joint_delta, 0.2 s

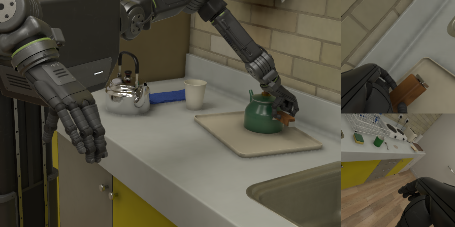R joints 23 90 -2 119 -98 75 -150, 447 -387 337, 0 0 -100, 100 0 0, 81, tips 13 -10 103, 18 89 104, 3 90 105, -11 90 102, -24 88 86. L joints -11 103 -38 86 52 -24 88, 366 670 75, 0 0 -100, -61 -79 0, 12, tips 14 -22 91, 14 -55 92, 5 -38 53, -9 -36 48, -18 -35 43. Torso joints 849. Base. Camera 946 -929 626, -50 80 -31, 84 54 4

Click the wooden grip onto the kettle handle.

R515475502501486527498500 L497490500488499506494488t503475486i506525483m500500499r500500499l500500499 B500500500
